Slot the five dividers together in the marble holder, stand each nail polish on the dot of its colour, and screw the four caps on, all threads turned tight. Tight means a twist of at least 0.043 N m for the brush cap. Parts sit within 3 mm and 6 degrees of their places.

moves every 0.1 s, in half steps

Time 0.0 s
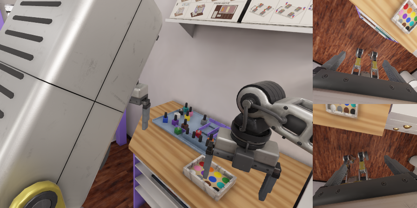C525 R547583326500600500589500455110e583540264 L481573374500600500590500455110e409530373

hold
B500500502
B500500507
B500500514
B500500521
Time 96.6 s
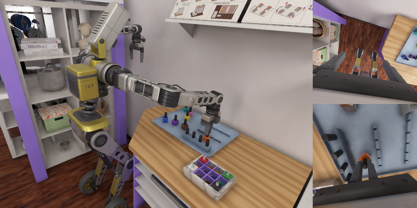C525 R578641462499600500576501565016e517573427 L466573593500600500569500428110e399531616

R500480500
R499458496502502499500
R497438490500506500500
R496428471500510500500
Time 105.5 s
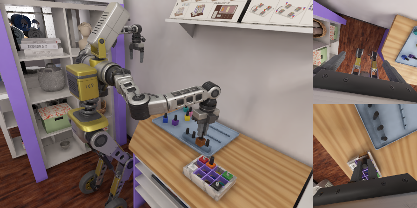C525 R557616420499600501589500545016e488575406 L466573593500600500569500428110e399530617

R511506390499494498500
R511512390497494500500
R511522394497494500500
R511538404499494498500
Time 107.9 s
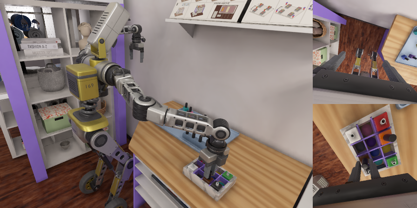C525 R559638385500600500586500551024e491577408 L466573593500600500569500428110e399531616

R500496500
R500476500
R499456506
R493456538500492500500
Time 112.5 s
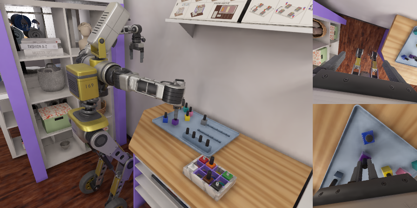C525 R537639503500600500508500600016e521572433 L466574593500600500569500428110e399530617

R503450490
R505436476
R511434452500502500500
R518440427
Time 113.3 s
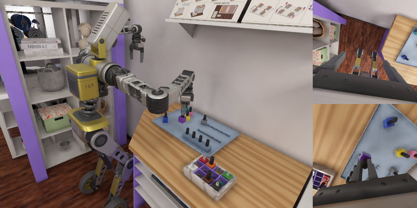C525 R543619474500600501509499600016e504573416 L466574593500600500569500428110e399531617

R525488399500504500500e444520462
R525490399e450516470
R524490398499502498500e454512475
R524492398497502500500e459504478
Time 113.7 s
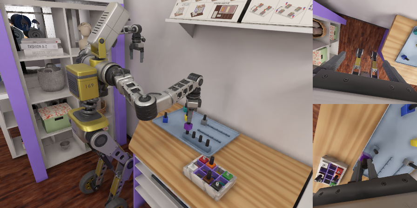C525 R548617452500600501512499599016e493577409 L466573593500600500569500428110e399530616

R525492399e468492484
R525490399500504500500e472482486
R525490399e476478488
R524490398499502498500e481486492
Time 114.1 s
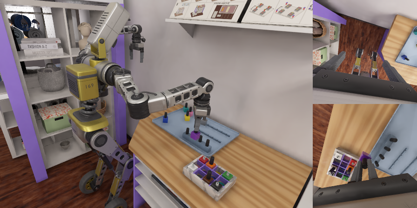C525 R553615430500600501514499599016e487574406 L466574593500600500569500428110e399531617

R525488399499502498500e496494498
R525492399e500498500
R524502402497502500500
R522518406497502500500
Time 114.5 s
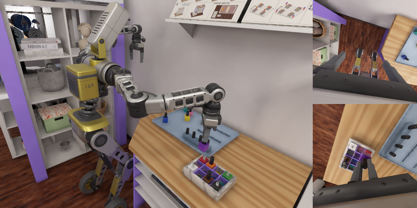C525 R558614409500600501515499599016e486573406 L466574593500600500569500428110e399531617

R519544428
R514568452499502498500
R508568477e501514502
R504552492
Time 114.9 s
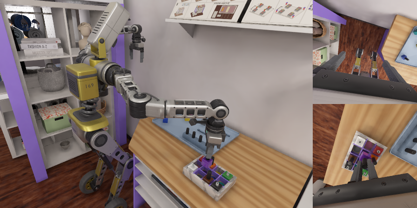C525 R560627399501600500516500599016e488574406 L466573593500600500569500428110e399530617

R502528499500500500500
hold
hold
hold
R501508502
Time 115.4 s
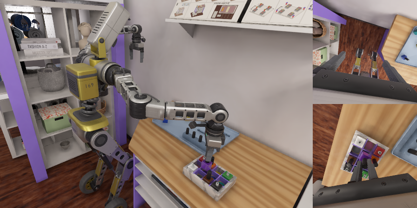C525 R560629399500600500516500599016e488575407 L466573593500600500569500428110e399530617

R501518502
R501528502
R500534500
R500532500
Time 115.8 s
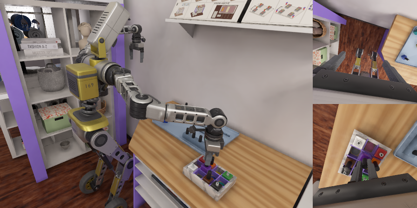C525 R560636399500600500516500599016e488575407 L466573593500600500569500428110e399530617

R500524500
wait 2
R500500500
hold
R500500500500500500510
R500500500500500500508
hold
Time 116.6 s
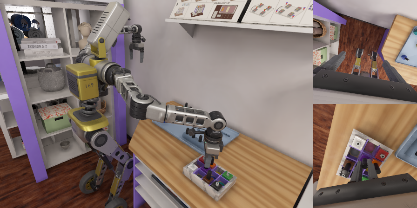C525 R560638399500600500516500599016e489575407 L466573593500600500569500428110e399530617

hold
hold
hold
R500496500
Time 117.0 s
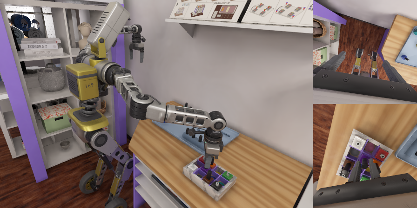C525 R560638399500600500516500599024e489575407 L466573593500600500569500428110e399530617

R500476500
R501456504
R505450531500502500500e503498500
R513456560500504500506e511500504
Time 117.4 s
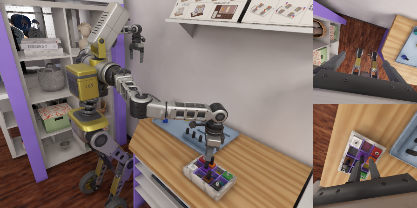C525 R561629404501600500517499599027e488574407 L466574593500600500569500428110e399530617

R519472586500506500500e519498508
R522488596500508500500e527494513
R522498601501508502500e536496518
R522502601501508502500e538498521
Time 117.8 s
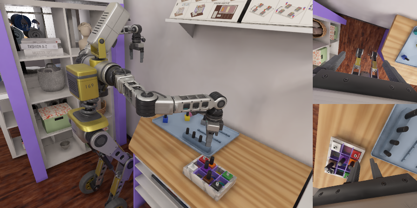C525 R566627424500600500523500597030e494574409 L466573593500600500569500428110e399531616

R522504601500508500500e541498525
R522506601500508500500
R522508601500508500500
R521508602500510500500
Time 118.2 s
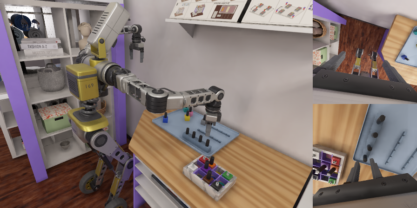C525 R571628446500600500529500596030e504573415 L466573593500600500569500428110e399530616

R522508601500510500500
R522506601500508500500
R522506601500508500500
R522508601502510499500
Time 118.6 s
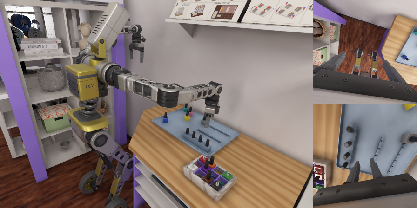C525 R576630467500600499535501594030e515571426 L466573593500600500569500428110e399531616

R522508601503510500500
R521506599501508502500
R522506601500508500500e543494575 Le500500500
R522506601499508498500e538492579
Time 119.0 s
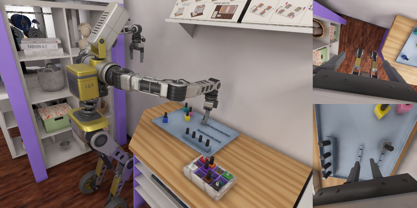C525 R581631489500600500542500591030e525571441 L466573593500600500569500428110e399531616

R520506595499506498500
R519506586500504500500
R514504566502504499500
R510504547502504499500
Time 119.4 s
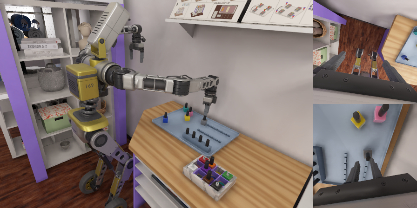C525 R585632506500600500545500589030e532571456 L466574593500600500569500428110e399530616

R505502524
hold
hold
hold
hold
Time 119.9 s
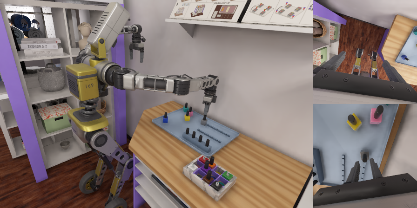C525 R585632507500600500545500589030e532571459 L466573593500600500569500428110e399530616

R498510501
R497520502
R496528501
R498532501
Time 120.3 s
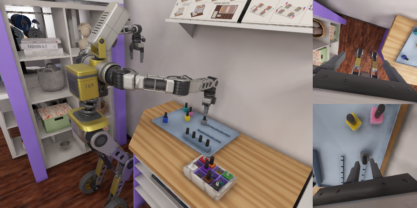C525 R585636508500600500545500589030e532572459 L466573593500600500569500428110e399530616

R500530500
R500522500
R500512500
hold
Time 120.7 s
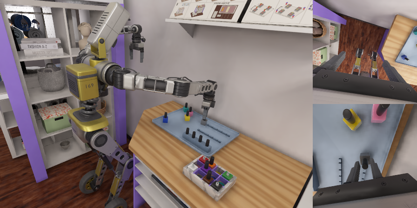C525 R585641508500600500545500589030e532574460 L466573593500600500569500428110e399530616

hold
R500498500500500500470
hold
hold
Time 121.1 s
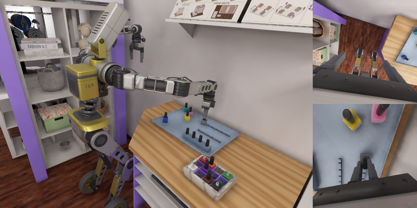C525 R585641508500600500545500589016e532574460 L466573593500600500569500428110e399530616

hold
R500498500
R500486500
R500470497
R497450490
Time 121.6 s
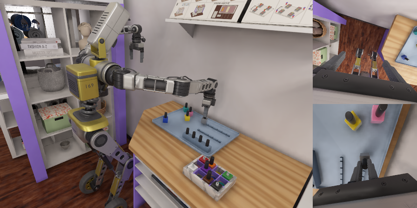C525 R585636507500600500545500589016e532573459 L466573593500600500569500428110e399530616

R492436476500502500500
R487432450500504500500
R481438424500504500500
R478454409500506500500
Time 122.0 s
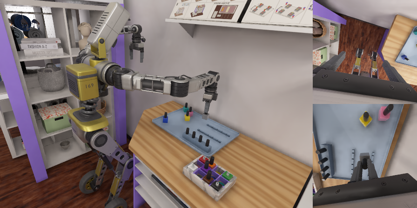C525 R582623495501600500548499588016e529569448 L466573593500600500569500428110e399530617

R473468403498506501500
R473480400500506503500
R474484397501506502500
R473490396500508500500
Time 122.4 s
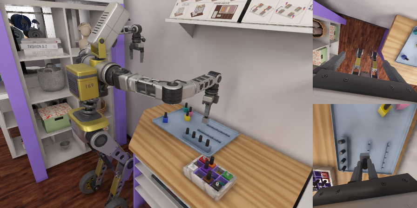C525 R575619473500600500552499586016e520570431 L466573593500600500569500428110e399530616

R474490397500508500500
R472490399498506501500
R474490397498506501500
R474492397498508501500e447520455 Le502500499
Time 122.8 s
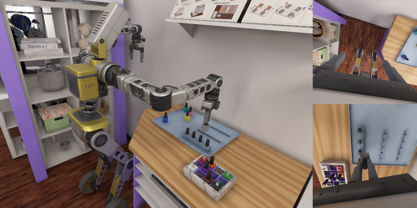C525 R569617451500600500556500583016e508572419 L466573593500600500569500428110e399530616

R474492397500508500500
R472492399500508500500
R473490396498508501500
R474490397500508500500
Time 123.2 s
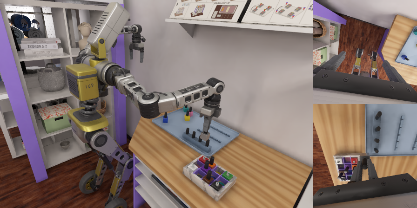C525 R563615429500600500561500579016e497575411 L466573593500600500569500428110e399531616

R474492397500508500500e457490475
R474490397500506500500e455478476
R472492399498506501500e458476481
R473502400498506501500e464482485
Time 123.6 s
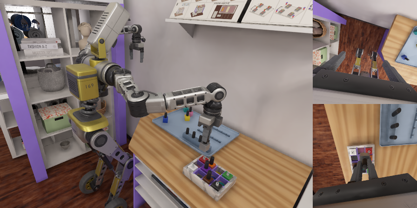C525 R557613407499600500565500576016e487572406 L466573593500600500569500428110e399531616

R477516405499506498500
R481544424499506498500
R487568450
R494568475500502500500
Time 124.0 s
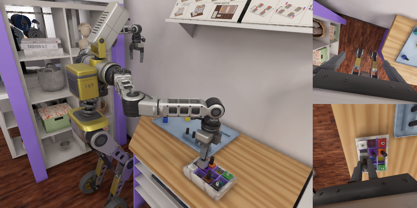C525 R553624393500600500567500574016e482572404 L466574593500600500569500428110e399530617

R497552490
R499526498
hold
hold
hold
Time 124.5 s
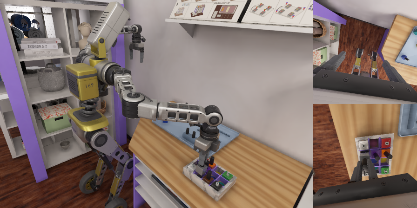C525 R553629393500600500568500574016e481573404 L466573593500600500569500428110e399530617

R500500500
R500502500
R498508501500498500500
R498518501500496500500
R498528501500496500500e500512500
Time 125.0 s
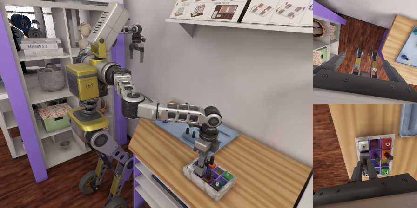C525 R553631393500600500567500575016e481573404 L466573593500600500569500428110e399530617

R498536501e503514500
R500534500e498510501
R500526500e503504500
Re500502500
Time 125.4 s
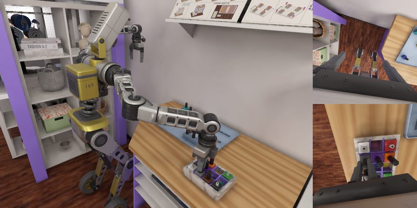C525 R552638393500600500566500575016e482575404 L466573593500600500569500428110e399530616

hold
R500500500
hold
R500500500500500500510
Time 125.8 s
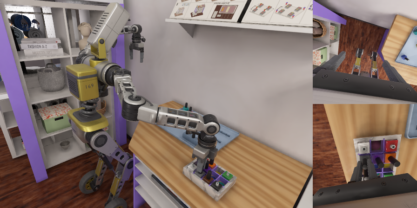C525 R552638393500600500566500575016e482576404 L466573593500600500569500428110e399531616

R500500500500500500508
R500496500
R500476500
R499454506
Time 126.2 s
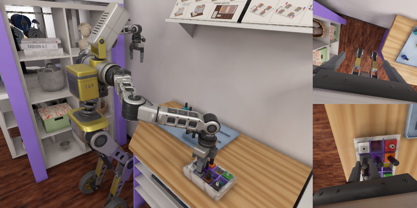C525 R552636393500600500566500575024e481575404 L466573593500600500569500428110e399531616

R489448533500498500500
R482454566500496500506e472496493
R475472591498496501500e475504493
R472488603500494500500
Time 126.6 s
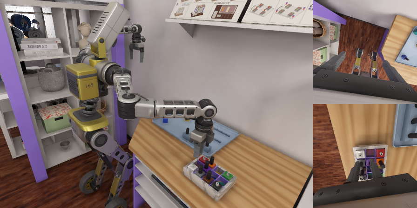C525 R549627405500600500564500577030e477574403 L466573593500600500569500428110e399530617

R470500607501494502500
R470504607501494502500
R469506610501492502500e503504500
R469508610501492502500e515504504
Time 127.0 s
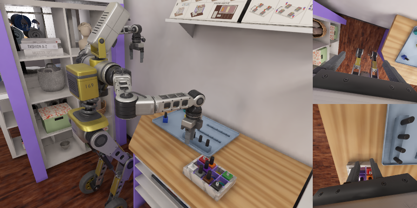C525 R543627428500600499560501580030e476573403 L466573593500600500569500428110e399530616

R471508609501492502500e525504507
R471508609501492502500e534500509
R471506609502494499500e544498515
R469508610502494499500e548500517
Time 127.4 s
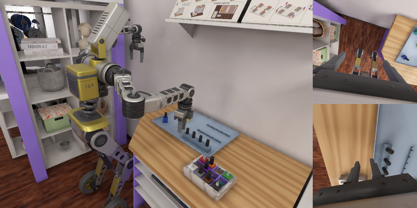C525 R537629452500600499556501583030e483573405 L466574593500600500569500428110e399531616

R470508607501492502500e559502523
R470508607501492502500
R470508607501492502500
R471506609501492502500
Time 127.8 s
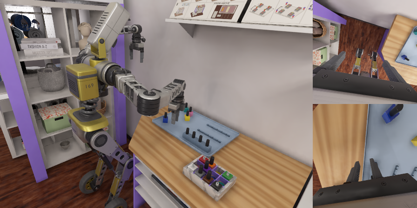C525 R531630475500600499551501586030e498573411 L466574593500600500569500428110e399530616

R471506609500494500500
R470506607502494499500
R472506603503494500500
R473506595501494502500
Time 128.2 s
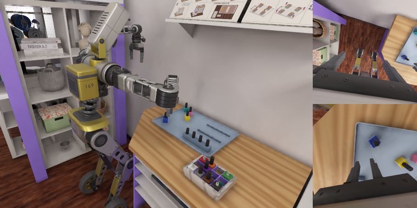C525 R525632498500600500547500588030e516572427 L466573593500600500569500428110e399530616

R479506575
R487504552
R493502528
hold
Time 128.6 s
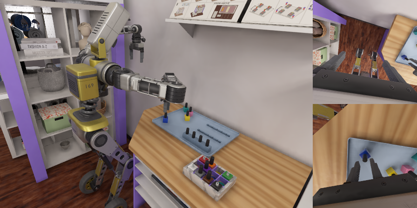C525 R522633510500600499546501589030e524572438 L466573593500600500569500428110e399530616

hold
hold
hold
R497506500502498499500
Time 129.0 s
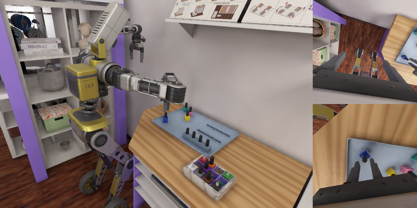C525 R522633510500600500546500589030e524572438 L466573593500600500569500428110e399530616

R497514500
R497524500
R500530500
R500528500
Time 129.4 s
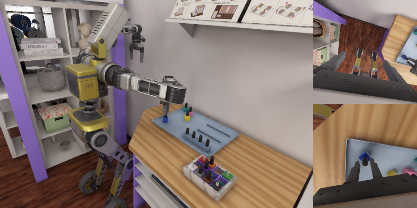C525 R522638510500600500545500589030e524573438 L466573593500600500569500428110e399530616

R500522500
R500512500
hold
hold
R499500498500498500470
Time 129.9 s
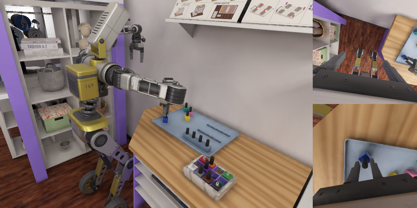C525 R522640510500600500545500589030e524574439 L466573593500600500569500428110e399530616

hold
R500500500500500500500
hold
R500498500
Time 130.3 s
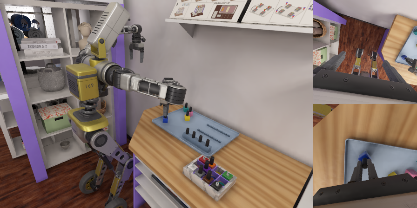C525 R521640510500600500544500590016e524574439 L466573593500600500569500428110e399530616

R500486500
R502470499e500486497
R502448493500498500500
R505430484500494500500
